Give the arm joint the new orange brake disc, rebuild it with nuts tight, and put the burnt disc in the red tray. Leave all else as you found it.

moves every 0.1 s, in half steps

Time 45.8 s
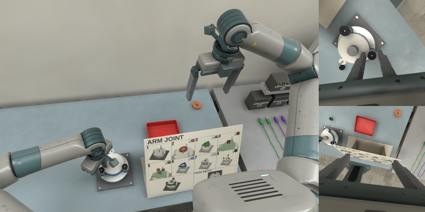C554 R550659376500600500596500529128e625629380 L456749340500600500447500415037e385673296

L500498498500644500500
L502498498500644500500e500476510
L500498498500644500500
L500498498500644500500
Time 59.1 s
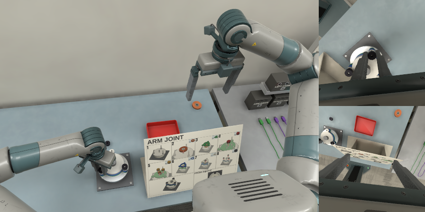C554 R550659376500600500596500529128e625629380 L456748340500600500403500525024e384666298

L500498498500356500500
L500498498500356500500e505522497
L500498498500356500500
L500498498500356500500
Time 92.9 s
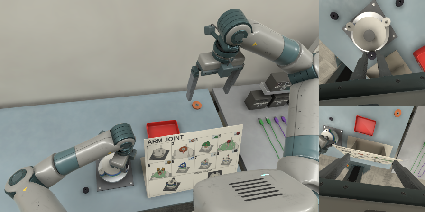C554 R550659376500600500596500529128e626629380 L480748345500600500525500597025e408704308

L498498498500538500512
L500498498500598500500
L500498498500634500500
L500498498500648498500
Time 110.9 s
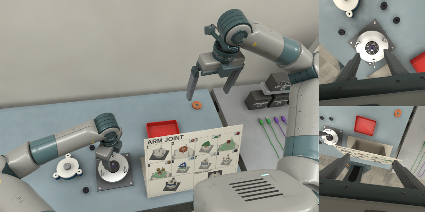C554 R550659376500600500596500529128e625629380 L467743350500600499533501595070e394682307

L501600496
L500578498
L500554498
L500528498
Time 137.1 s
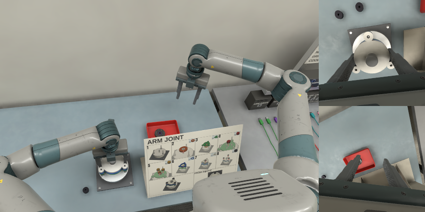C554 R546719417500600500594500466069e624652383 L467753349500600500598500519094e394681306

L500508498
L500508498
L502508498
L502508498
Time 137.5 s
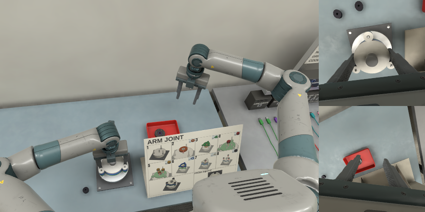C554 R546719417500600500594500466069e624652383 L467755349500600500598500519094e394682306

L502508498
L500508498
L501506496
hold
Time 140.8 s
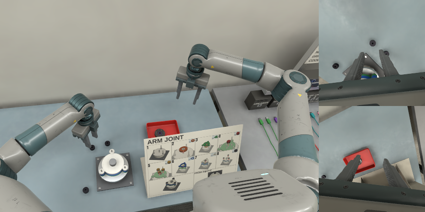C554 R546719417500600500594500466069e624652383 L440752376500600499535501594044e393680305

L486582512502484500500
L495558503
L500532500
L502514498
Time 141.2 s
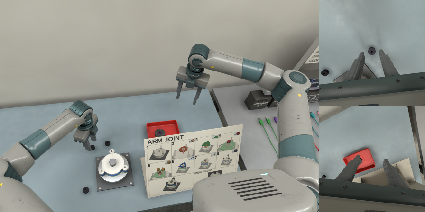C554 R546719417500600500594500466069e624652383 L438764377501600499528501596044e394684305

hold
hold
hold
L500514498
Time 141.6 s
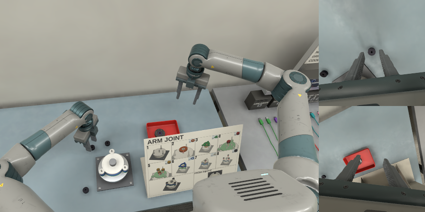C554 R546719417500600500594500466069e624652383 L438765377500600500529500596044e394685305

L501530496
L501542496
L501542496
L500528498
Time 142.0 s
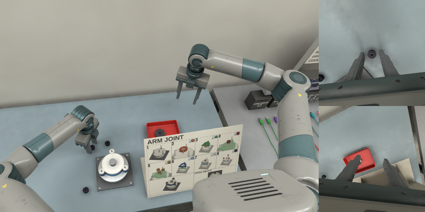C554 R546719417500600500594500466069e624652383 L438772377500600499529501596044e396688305

hold
hold
hold
hold
L500498498502500500460
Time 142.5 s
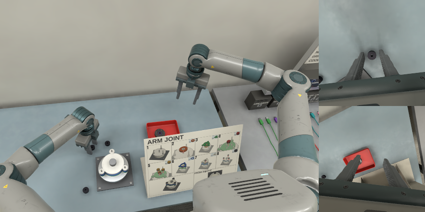C554 R546719417500600500594500466069e624652383 L438773377500600500529500596044e396689305

L500498498502500500460
L500498498500500500468
hold
L500490498
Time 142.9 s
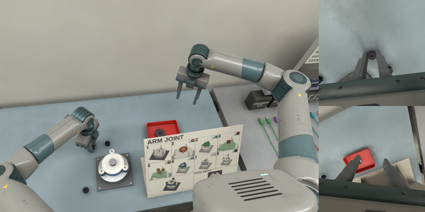C554 R546719417500600500594500466069e624652383 L438773377500600500529500596025e396689305

L500478498
L500450498502498500500
L500418498500496500500
L500388498500494500500
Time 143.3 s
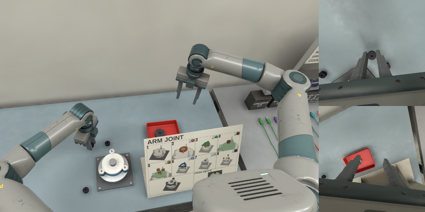C554 R546719417500600500594500466069e624652383 L438764377500600500527500596025e394686304

L502368498500494500500
L505362497500494500500
L507364493498494500500
L522378481498494500500
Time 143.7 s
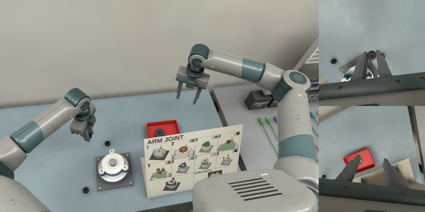C554 R546719417500600500594500466069e624652383 L439741377500600501524499597025e391676305

L540402467498494500500e498454514
L566430449498494500500
L589456430498494500500
L606474417498494500500
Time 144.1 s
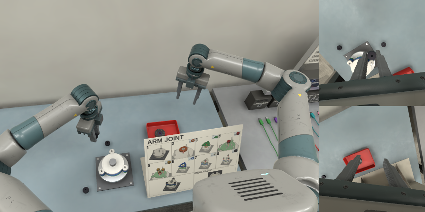C554 R546719417500600500594500466069e624651383 L450729368500600500520500598025e391670307

L613484412500494500500
L613488410498494500500
L613490410498494500500
L604492419498494500500
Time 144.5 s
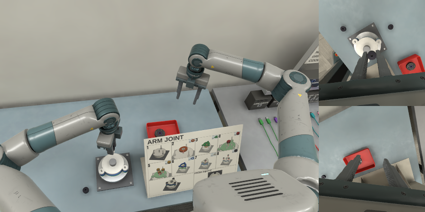C554 R546719417500600500594500466069e624651383 L469727353499600501516499599025e395672312

L587496430
L564512448498496498500
L540538467498496498500
L522562481498496498500e513536498
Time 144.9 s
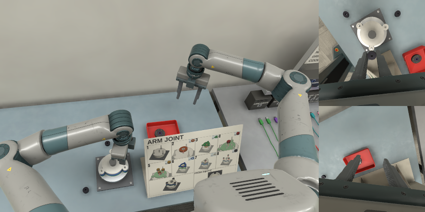C554 R546719417500600500594500466069e624651383 L480731345500600500514500599025e401676317

L508582491500496500500
L501578496500496500500
L501564496
L500540498
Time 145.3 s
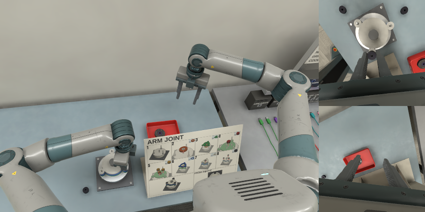C554 R546719417500600500594500466069e624652383 L480743345500600499512501599025e402683315

hold
hold
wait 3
L498500498502498500500
L498502498502496500500
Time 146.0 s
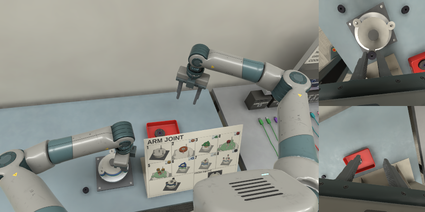C554 R546719417500600500594500466069e624652383 L480745345500600500512500599025e402685314

L498508498
L500510498
L500512498
L500512498
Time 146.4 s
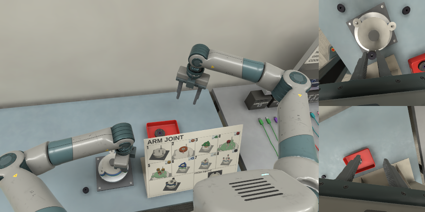C554 R546719417500600500594500466069e624652383 L480747345500600500510500599025e402686313

L500514498
L500510498
hold
L500498498
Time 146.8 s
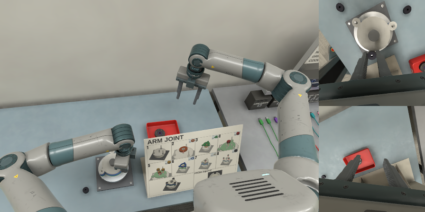C554 R546719417500600500594500466069e624652383 L480748345500600500510500599025e402687313

hold
hold
hold
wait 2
L498498498500548500500
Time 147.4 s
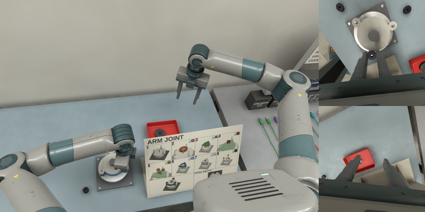C554 R546719417500600500594500466069e624652383 L480748345500600500510500599025e402687313

L498498498500596500500
L498500498500630500500
L498500498500640500500e494464511
L498500498500642500500
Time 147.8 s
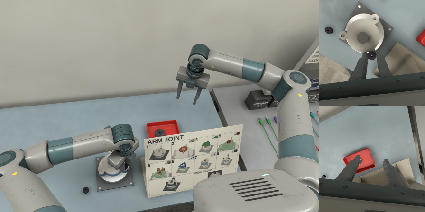C554 R546719417500600500594500466069e624652383 L480748345500600500560500580025e401683314

L500500498500644500500
L500500498500644500500e498462514
L500500498500644500500
L500500498500644500500
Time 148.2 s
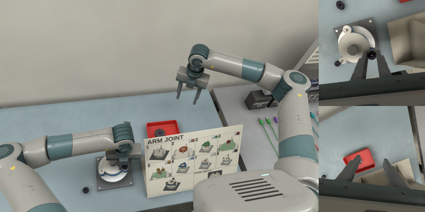C554 R546719417500600500594500466069e624652383 L480748345500600500600500497025e400676316

L500500498500644500500
L500500498500644500500e502464513
L500500498500644500500
L500500498500646500500
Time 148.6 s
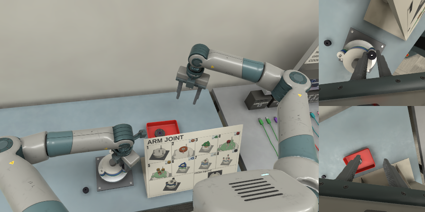C554 R546719417500600500594500466069e624651383 L480748345500600500564500423025e400670318

L500500498500646500500
L500502498500644500500e502468511
L500502498500644500500
L500502498500644500500
